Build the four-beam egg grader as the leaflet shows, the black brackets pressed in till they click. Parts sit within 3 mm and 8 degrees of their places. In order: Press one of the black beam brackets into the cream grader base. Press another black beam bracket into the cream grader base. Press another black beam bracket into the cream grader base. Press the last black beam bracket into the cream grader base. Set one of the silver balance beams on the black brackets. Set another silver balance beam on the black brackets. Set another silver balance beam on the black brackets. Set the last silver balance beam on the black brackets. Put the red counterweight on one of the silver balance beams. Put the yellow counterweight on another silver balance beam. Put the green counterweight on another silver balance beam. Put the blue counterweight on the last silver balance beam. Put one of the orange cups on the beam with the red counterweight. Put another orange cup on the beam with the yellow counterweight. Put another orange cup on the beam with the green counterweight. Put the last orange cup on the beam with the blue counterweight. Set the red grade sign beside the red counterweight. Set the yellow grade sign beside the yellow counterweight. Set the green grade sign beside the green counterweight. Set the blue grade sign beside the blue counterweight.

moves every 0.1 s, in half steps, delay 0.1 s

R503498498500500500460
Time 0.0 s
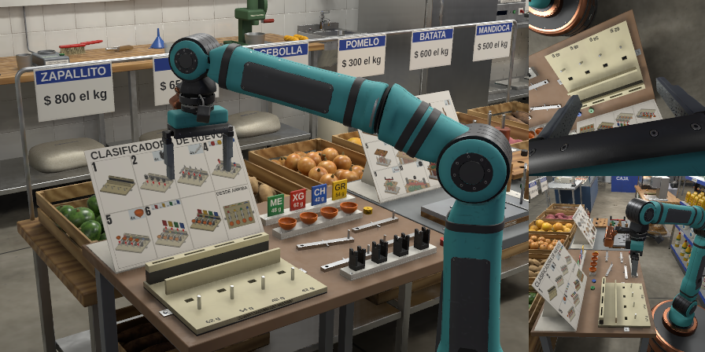C519 R466622597500600500410500456110

R515496505500500500460
R533492512500500500460
R562498525500500500468
R590516536500498500500
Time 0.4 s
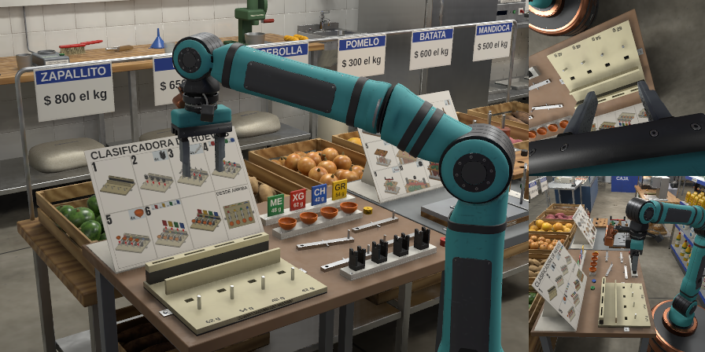C519 R470621599501600500410500456046

R607534545501496502500
R615546550
R615550550500496500500
R615554550502494499500
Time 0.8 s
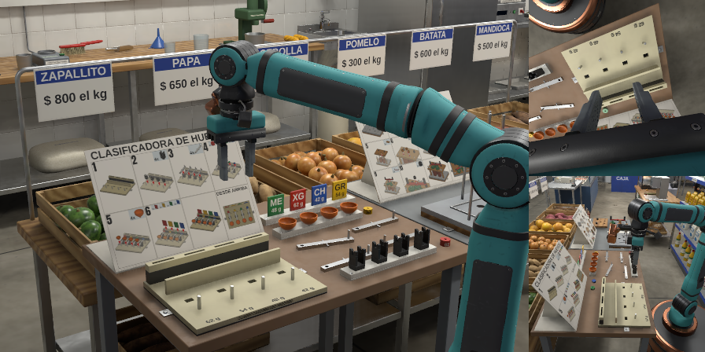C519 R489629607500600499411499454046

R615554550502494499500
R615554550502494499500
R615554550502494499500
R615556550
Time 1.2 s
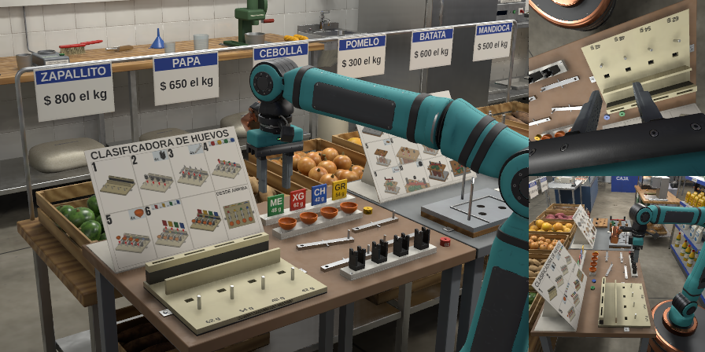C519 R509639616500600499413499451046

R615554550502494499500
R615554550
R612556549502494499500
R611560547502494499500
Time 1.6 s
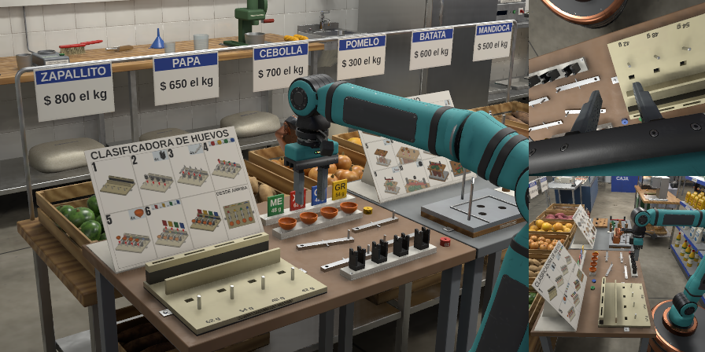C519 R528649625500600499414499448046

R607568545502494499500
R601576544502494499500
R589588539
R574596532502496499500
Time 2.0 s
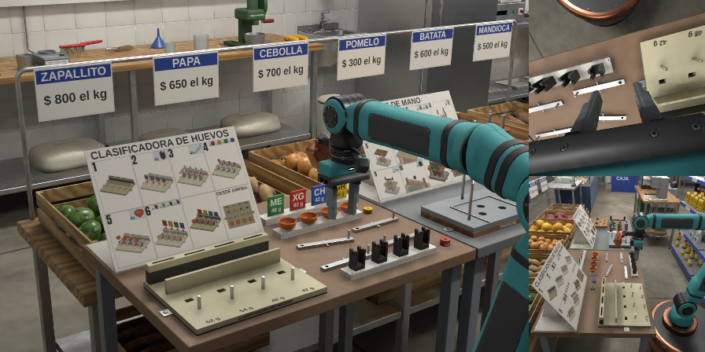C519 R546662633499600499416499445046

R553592522
R532578514
R515550505
hold
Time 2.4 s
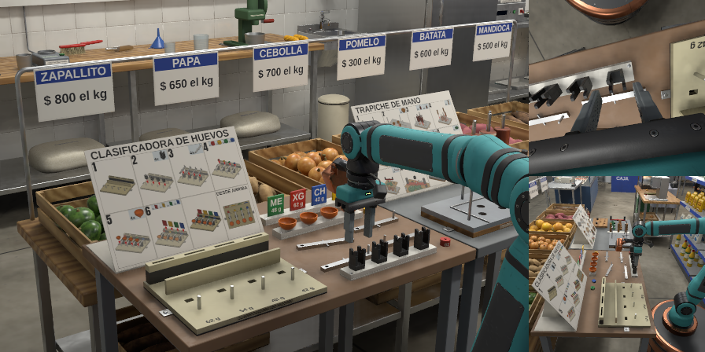C519 R553677636499600499417499445046

R502506499
hold
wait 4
R501496497
hold
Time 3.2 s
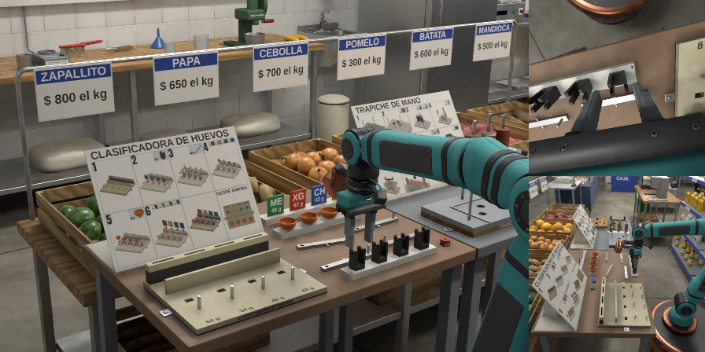C519 R553677636500600500417500445046

hold
hold
R499516498
R497534499
R497554499
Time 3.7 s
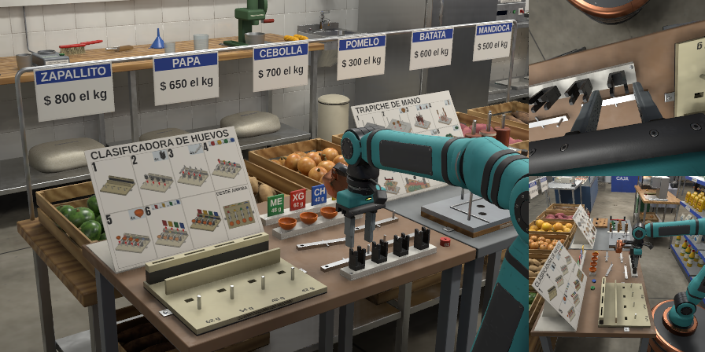C519 R553679636500600500417500445046

R499558498
R501552497
R501540497
R501524497
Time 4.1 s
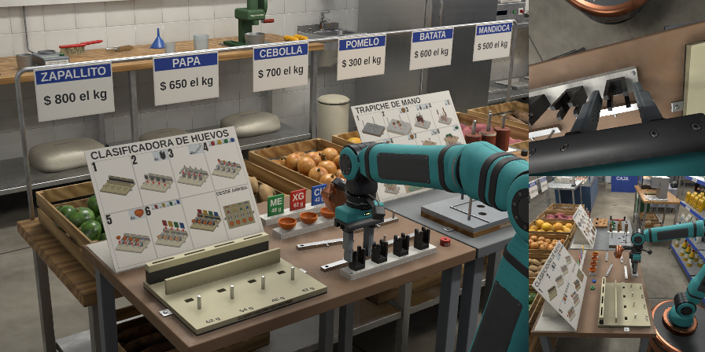C519 R553688636500600499417500445046

R501510497
hold
hold
R500498500502500499473
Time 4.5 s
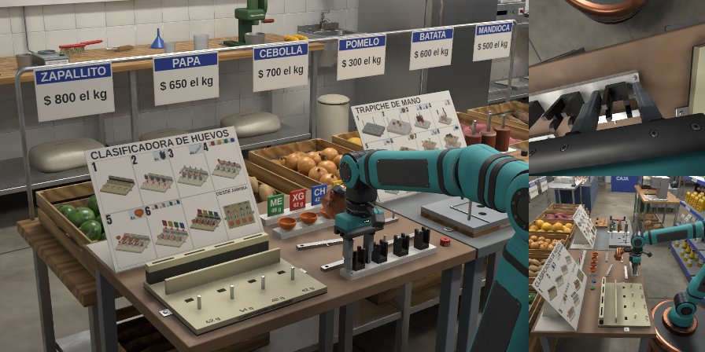C519 R553691636500600499417500445046

hold
hold
hold
R501494497
R501480497
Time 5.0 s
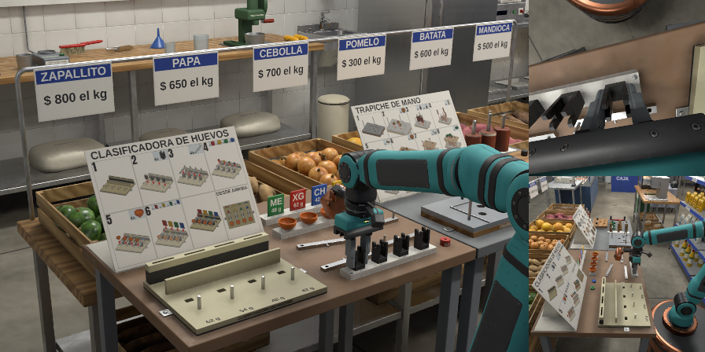C519 R553691636500600500417500445030

R497462495
R473442486
R444434473
R412442463
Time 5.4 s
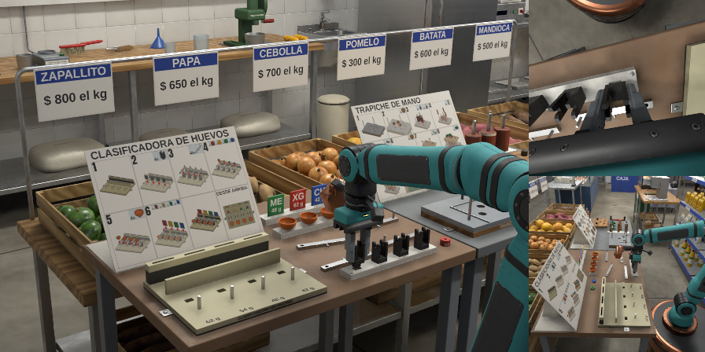C519 R550684635500600500417501445030

R392460453
R380478449
R376488447
R376494447
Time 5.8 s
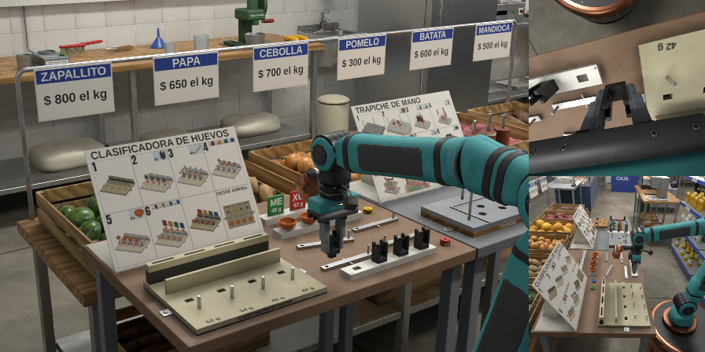C519 R532677627501600501417501445030

R376496447
R376496447498500504500
R376498447
R376498447
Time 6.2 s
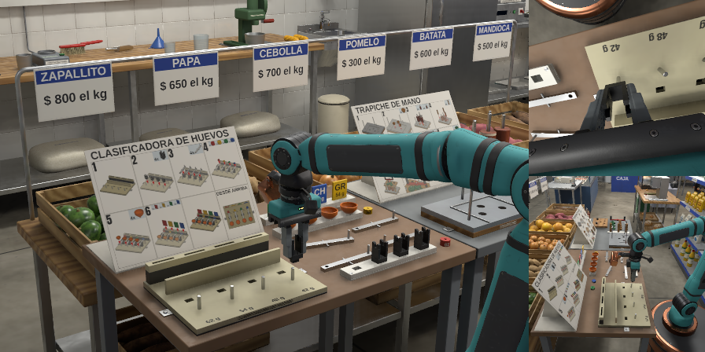C519 R510677618501600501417501445030

R376498447
R376498447498500501500
R376500447
R376504447
